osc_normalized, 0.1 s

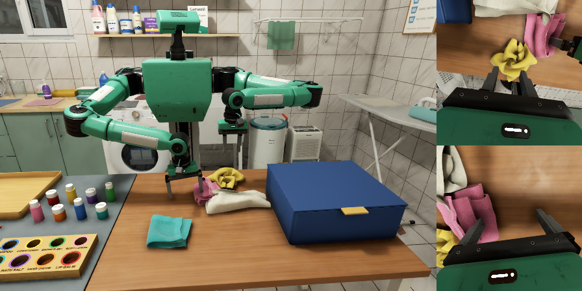R 513 36 826, 0 6 -100, 17 -98 -6, 110. L 436 227 972, -2 0 -100, 0 -100 0, 44. Base. Camera 1388 108 1391, -92 6 -39, 7 100 0

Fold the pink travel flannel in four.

[-0.002, -0.004, -0.005, -0.015, 0.005, 0.000, -1.00, 0.000, 0.000, 0.000, 0.000, 0.000, 0.000, 0.19, 0.000, 0.000, 0.000]
